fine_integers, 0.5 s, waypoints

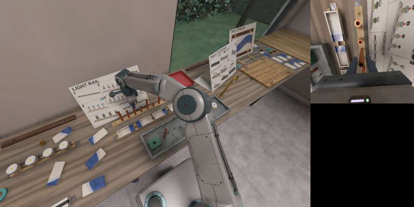R 36 645 127, 0 -1 -100, 0 100 -1, 29. Base. Head 60 54. Camera -40 214 717, 29 51 -81, 87 -50 0
3635,64471,12696,-43,31370,-159,2866,0,0,0,10512,9489

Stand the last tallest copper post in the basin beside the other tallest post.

3617,64503,12700,31,31333,-75,866,45,1,0,10506,9490
